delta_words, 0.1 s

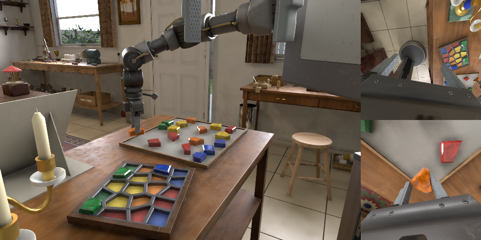R -188 340 1001, -1 100 0, 43 0 -91, 50. L 54 -12 285, 0 100 0, -64 0 77, 110. Base. Camera 406, 0 29 96, 100 0 0

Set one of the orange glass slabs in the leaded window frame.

R right 8 up 15 near 25 ccw 3 close 10 L right 0 B500500500
